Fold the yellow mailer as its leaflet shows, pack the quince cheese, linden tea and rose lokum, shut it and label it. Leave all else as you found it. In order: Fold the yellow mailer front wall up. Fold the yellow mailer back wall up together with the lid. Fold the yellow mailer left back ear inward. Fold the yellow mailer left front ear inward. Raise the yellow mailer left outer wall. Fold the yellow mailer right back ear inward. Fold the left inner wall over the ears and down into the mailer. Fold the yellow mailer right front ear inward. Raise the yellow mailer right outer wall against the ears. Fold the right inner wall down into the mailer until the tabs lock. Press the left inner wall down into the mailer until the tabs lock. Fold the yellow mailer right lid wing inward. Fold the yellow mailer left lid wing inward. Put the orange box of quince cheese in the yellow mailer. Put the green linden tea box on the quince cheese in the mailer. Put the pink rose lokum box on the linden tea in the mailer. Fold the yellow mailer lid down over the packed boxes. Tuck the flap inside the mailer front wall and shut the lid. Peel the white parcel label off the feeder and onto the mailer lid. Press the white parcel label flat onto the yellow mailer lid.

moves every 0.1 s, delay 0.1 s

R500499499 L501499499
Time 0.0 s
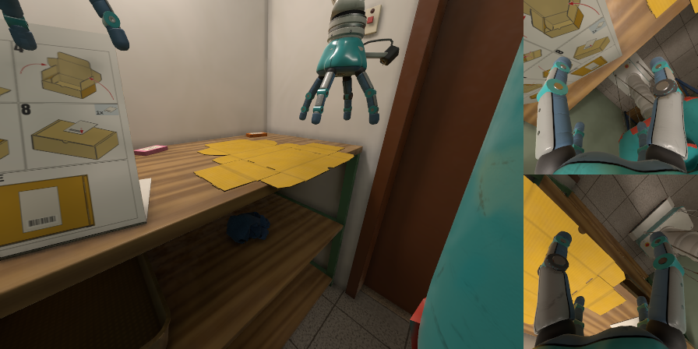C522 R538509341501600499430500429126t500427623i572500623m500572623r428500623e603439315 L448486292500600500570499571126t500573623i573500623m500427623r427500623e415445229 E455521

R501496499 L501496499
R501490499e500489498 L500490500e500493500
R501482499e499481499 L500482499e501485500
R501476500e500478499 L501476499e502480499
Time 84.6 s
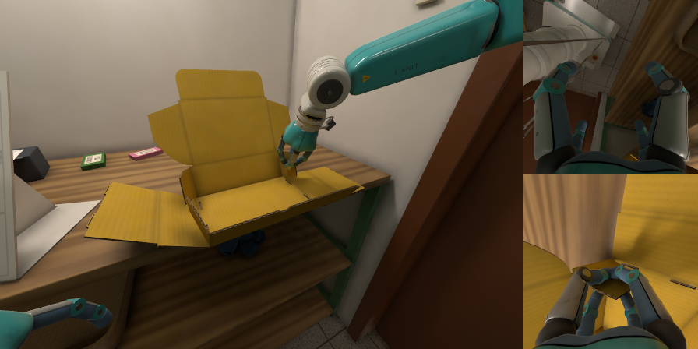C529 R519552355481590540477536409003t500494622i506500623m500510623r493500623e593478309 L453565256514599506401514500118t500566623i565500623m500434623r435500623e376498242 E484528

Rt501524479i473493477m504478485r527492479
Rt501524479i473493477m504478486r527492480
Rt501524479i473493477m504478486r527492480
Rt501525479i473493477m504478486r527492480 Lt500508499i509500499m500492499r491500499
Rt501525479i473493477m504479486r526492480 Lt500516494i517500494m500483494r483500494
Rt501525479i473493477m504479486r526492480 Lt500521490i524500488m500476488r476500488
Rt501525479i473492477m505479487r526491480 Lt500526483i527500482m500473482r473500482
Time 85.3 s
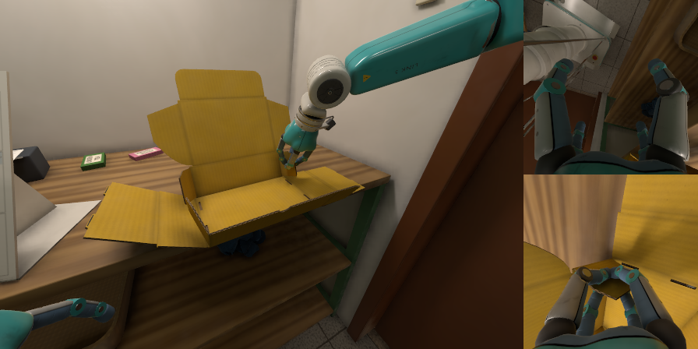C529 R519551355481590540477536409003t500494621i506500623m500510623r492500623e593478309 L453565256514599507401514500126t500573622i573500622m500427622r427500622e376498242 E484528

Rt501525479i473492477m505479487r526491480 Lt500525480i526500480m500475480r474500480
Rt501525478i473492477m505479487r526491480
Rt501525479i473492478m505480488r526491481 Lm500491491
Rt500524479i474500478
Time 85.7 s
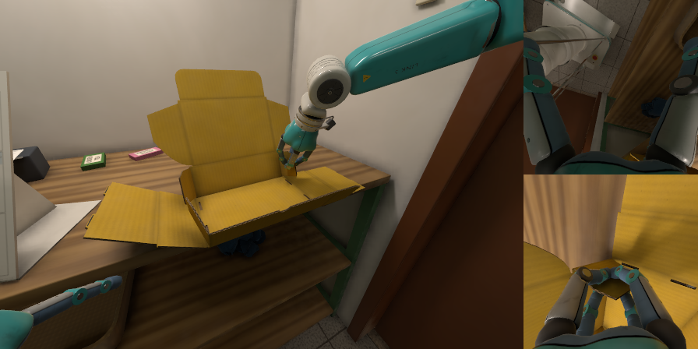C529 R519551355481590540477536409003t500494621i505500623m500510623r492500623e593478309 L453565256514599507401514500126t500600604i601500604m500397602r399500604e376498242 E484528

hold
Ri473500477
hold
Rt501525479i473492477m505481488r526490481
Rt501525479i473491477m506481488r526490481
Rt501525479i473491477m506481488r526490481
Rt501525479i473492477m506481488r526490481
Rt501525479i473492477m506481488r526490481
Rt501525479i473492477m506481488r526490481
Rt501525479i473492477m506481488r526490481
Rt501525479i473492477m506481488r526490481
Rt501525479i473492477m506481488r526490481
Rt501525479i473492478m507481489r526490481
Rt501525479i473492478m507481489r526490481
Rt501525479i473492477m507481489r525490481
Rt501525479i473492477m507481489r525490481
Rt501525479i473492477m507481489r525490481
Rt501525479i473492477m507481489r526490481
Rt501525479i473492477m507481489r525490481
Rt501525479i473492477m507481489r525490481
Rt501525479i473492477m507481489r525490481
Rt501525479i473492477m508481489r525490481
Rt501525479i473492477m508481489r525490481
Rt501525479i473492477m508481489r525490481
Rt501525479i473492477m508481489r525490481
Rt501525479i473492477m508481489r525490481
Rt501525479i473492478m508481489r525490482
Rt501525479i473492478m508481489r525490482
Rt501525479i473492477m508481489r525490481
Rt501523481i475492480m509483490r524490483 L500498501t500502498i496500504m500504504r504500504
Rt501521484i478492483m509485492r521491486 L496496510t500491507i488500511m500513511r512500511
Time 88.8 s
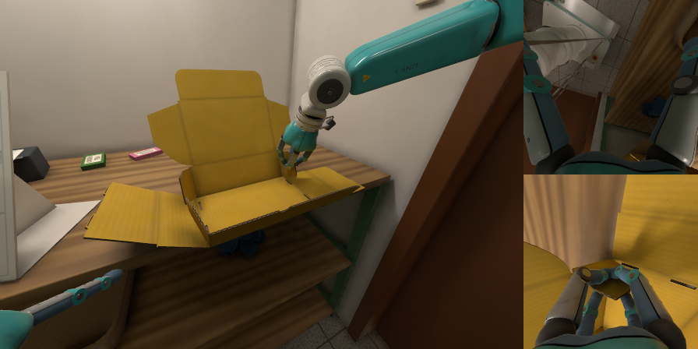C529 R519551355481590540477536409003t500494621i505500623m500510623r492500623e593478309 L453565256514599506401514500126t500599605i604500600m500396600r396500600e376498242 E484528

Rt501520485i479492485m508486492r520491487 L492494520501499500500i489500510m500511510r511500510
Rt501518487i481493486m508487493r519492488 L493493523503499501500i494500504m500506504r506500504
Rt501518488i482493487m508487493r518492489 L497490521506499501500t500496502m500500498
Rt501517489i482493488m507488494r517492490 L505483516507499498500i503500496m500497496r497500496
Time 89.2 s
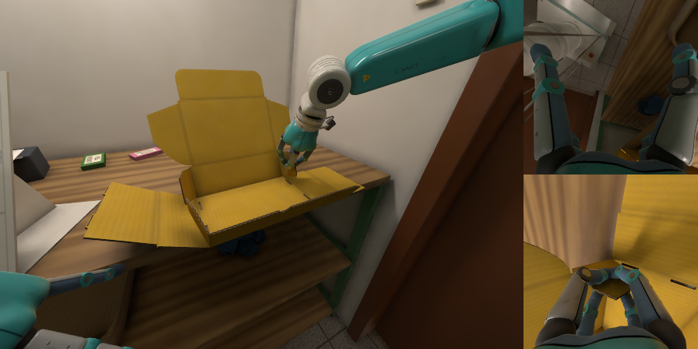C529 R519551355481590540477536409004t500494621i506500623m500511623r492500623e593478309 L450563265513599510401513500126t500591612i590500614m500410614r410500614e375494243 E484528

Rt501517489i483493488m507488494r517492490 L511477511506500496500t500503497i515500486m500485486r485500486
Rt501516489i483493488m507489494r516492490 L514476509506500495500t500500501
Rt501516489i483493489m507489494r516493490 L516480511508499495500t500496503i509500492m500491492r491500492
Rt501516489i483494489m507489494r516493490 L516491516515496501500t500490506i497500503m500503503r503500503
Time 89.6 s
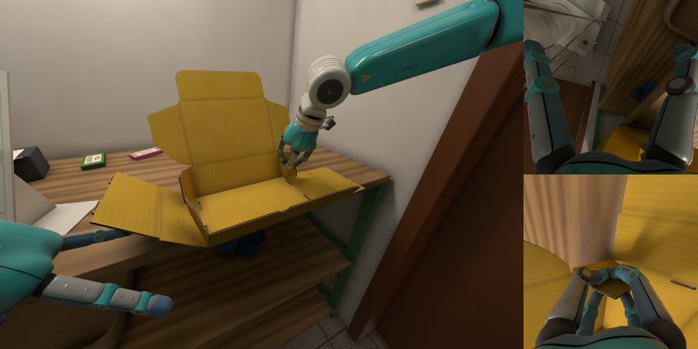C529 R519551355481590540477536409004t500493622i506500623m500511623r492500623e593478309 L455554271518596520402519500126t500591611i601500604m500399604r399500604e376492245 E484528

Rt501516489i484494489m507489494r516493490 L515502520523494507500t500486507i488500511m500512511r512500511
R501499499t501516489i483494488m507489494r516493490 L516506522526492509500i487500511m500513511r513500511
Ri483494489m507489495r516493491 L514505522525492510500t500493504i489500509m500511509r511500509
Rt501516489i484494489m507489495r516493491 L511503521520494511500i489500507m500511507r510500507
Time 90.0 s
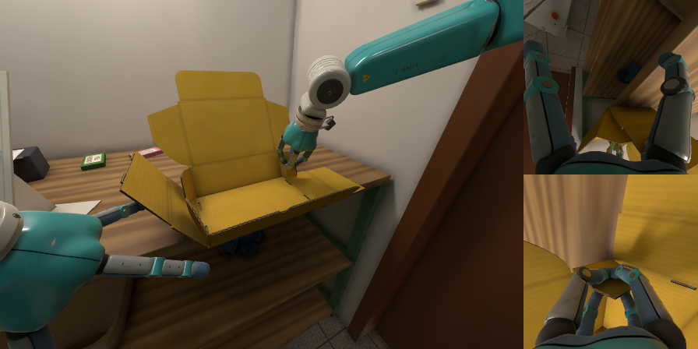C529 R519551355481590540477536410004t500493622i506500623m500511623r492500623e593478309 L462554281506586551401510496126t500577619i591500613m500409613r410500613e389502254 E484528

Rt501516489i484494489m507489494r516493490 L508501519513497512500t500513493i500500498m500500498r499500497
Rt501516489i484494489m507489494r516493490 L503498519507501510500
R501499498501500500500t501516489i483494488m507489494r516493490 L499496519503505507500r494500492
R502501495505500502500i484494489m507489495r516493491 L499494518500507506500r494500493e501483507
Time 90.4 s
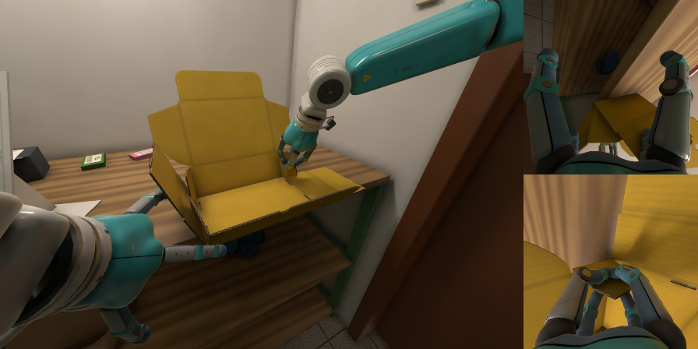C529 R519551355481589540477536410004t500493622i506500623m500511623r492500623e593478309 L464554290493575565400495494126t500587614i588500614m500413614r413500614e396502259 E484528

R504504491508500504500t501516489i484494489m507489495r516493491 L501492517498507506500r495500495e502481508
R506507489510500504500i484494490m507489495r516493491 L503491518496508505500e501481507
R506508490510500504500i483494488m507489494r516493490 L503492517494509504500r491500494e500481506
R504509491508500504500t501515489i483494488m507489494r516493490 L501494510496506502500
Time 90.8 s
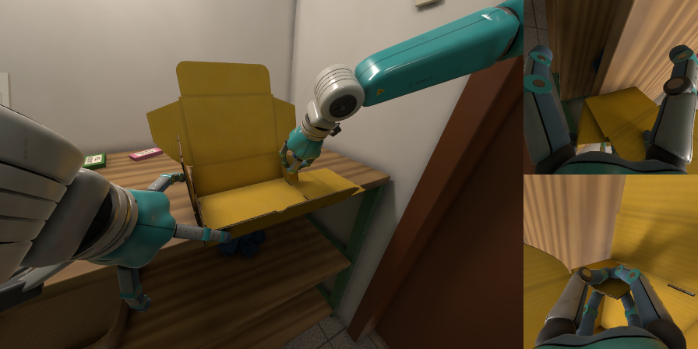C529 R520553352477584549475544414004t500493622i506500623m500511624r492500623e597480308 L464552297493577564401488504126t500590612i589500612m500410612r415500614e397496262 E484528

R503510493505500503500i482494488m507489494r516493491 Lr490500493
R503511494t501515490i483494489m507489494r515493491
R502510496t501515490i484494489m507488494r515493491 L501499500
R501509497t501515490i484494490m507489494r515493491 Lr492500494
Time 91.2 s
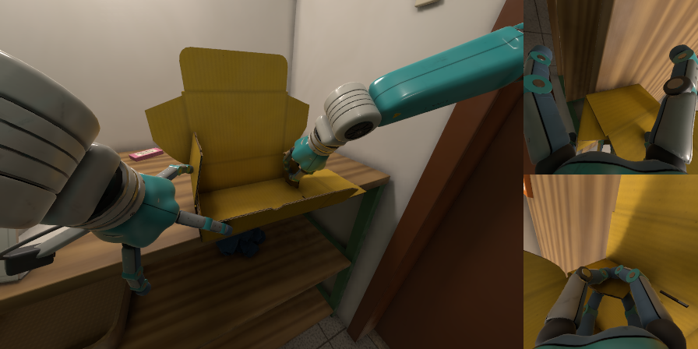C529 R521556350473578557473551418004t500493621i506500623m500511623r492500623e601485306 L464551300495579561401487510126t500590612i590500612m500410612r412500612e396493263 E484528

Rt501515490i484494490m507489494r515493491 Lr492500494
Rt501515490i485494490m507489494r515493491
Rt501515490i485494490m507489494r515493491
R501509497t501518488i479494485m507485492r519493489
R502511496t501523482i472495477m506477485r526493481
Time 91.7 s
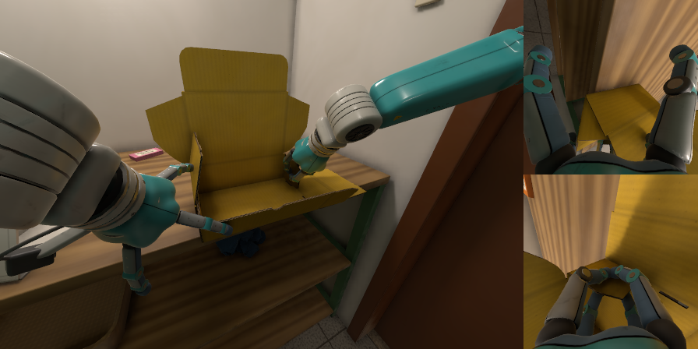C529 R522556350473577557472551418004t500493621i506500622m500511623r492500623e601486306 L464551300495579561401487509126t500590612i590500612m500410612r409500611e396493263 E484528

R502513496t501524481i471495475m506476484r527493480 Lr495500496
R502513496t500520486m500469475r531500475 L499498504499501501500
R502513496498500498500 L497498508499502500500r496500496
L496498510499502499500r497500497
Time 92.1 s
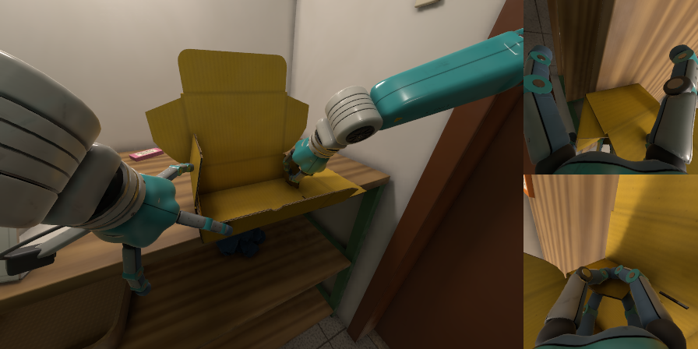C529 R521557350472577558472551419003t500493621i505500622m500510623r492500622e602486306 L464551300495579561401487510126t500590612i590500612m500410612r408500611e396493263 E484528

L495498510499502500500
L495498510498502500500r497500497
L496498510
L495498510498501500500
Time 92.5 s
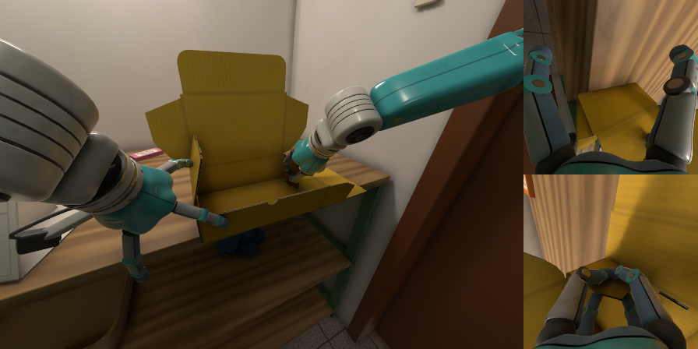C529 R521557350472577558472552419003t500493621i505500622m500510623r493500622e601487306 L462551304498580560402488513126t500590612i590500612m500410612r409500611e394491262 E484528

L496498509498502499500m500501501r496500497
L497499506
L499499503
hold
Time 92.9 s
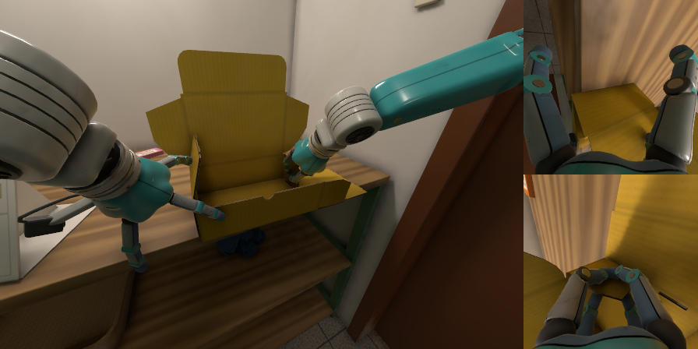C529 R521557350472577558472552419003t500493621i505500622m500510623r493500622e601487306 L460550307500581559402489515126t500590612i590500612m500409611r409500611e392490261 E484528

Lr497500498
Lm500502502r498500498
L502500504501499499500m500503502
L504501506501498498500r499500499
L506502506501498499500m500503502
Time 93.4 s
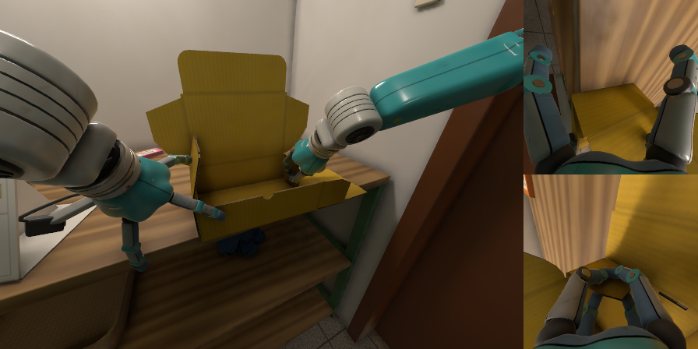C529 R521557350472577558472552419003t500493621i505500622m500510623r493500622e601487306 L461550307501581559402490515126t500590612i590500612m500409612r409500611e392490261 E484528

L508502505
L509501505
L509501505500500500500
Lr498500499
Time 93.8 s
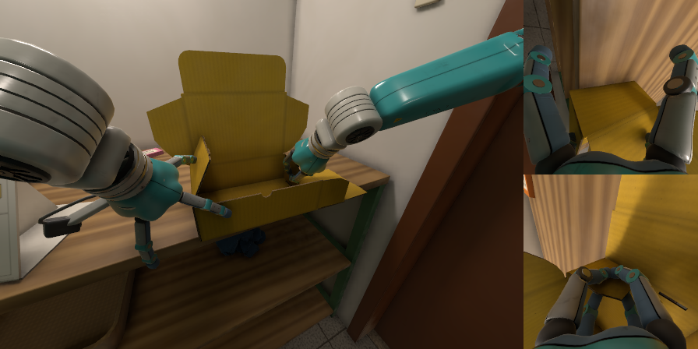C529 R521557350472577558472552419003t500493621i505500622m500510623r493500622e602487306 L463551309501580560401491513126t500590612i590500612m500410612r410500612e395492262 E484528

Lm500503502
L503500502500500501500r499500499
hold
hold
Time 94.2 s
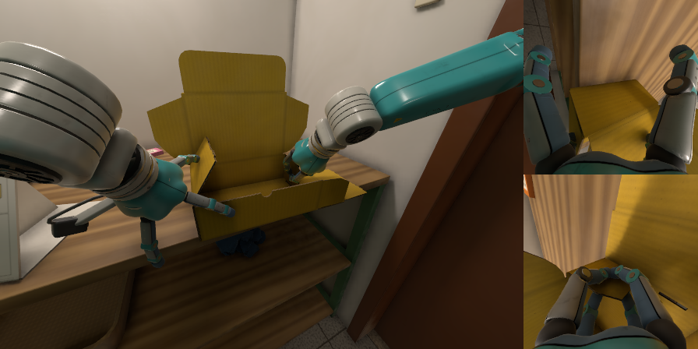C529 R521557350472577558472552419003t500493621i505500622m500510623r493500622e602487306 L464551309501579561401491513126t500590612i590500612m500410612r409500611e395492263 E484528

Lr501500500
hold
hold
L505501501499499499500
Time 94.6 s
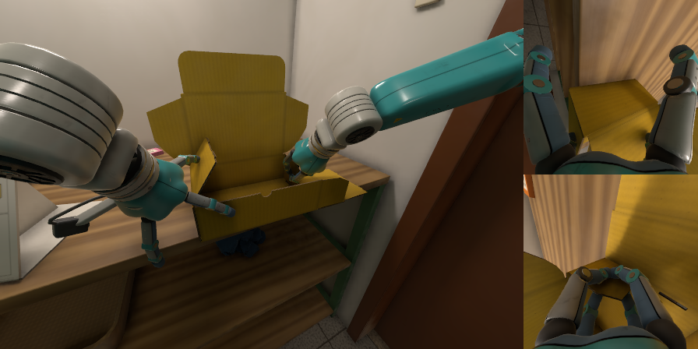C529 R521557350472577558472552419003t500493621i505500622m500510623r493500622e602487306 L464551310501579561401491513126t500590612i590500612m500410612r410500612e395492263 E484528

L508502501499497498500
L510503501498497498500
L511503501498497498500
L511503501498497498500r499500500
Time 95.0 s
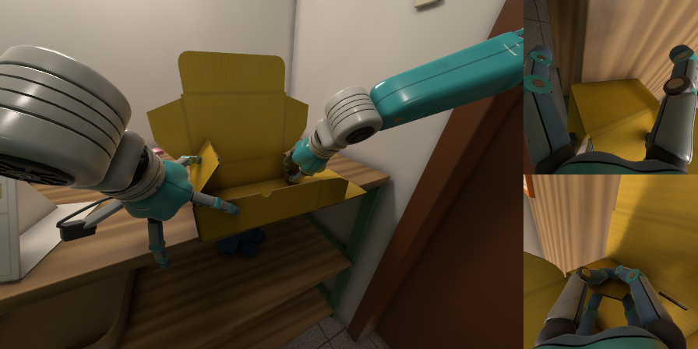C529 R521557350472577558472552419003t500493621i505500622m500510623r493500622e602487306 L467552310501580560400495508126t500590612i590500612m500410612r410500612e398494263 E484528

L510503501498497498500
L510504501498498498500
L510504502498498498500m500502501r502500501
L510504502498498498500r503500502
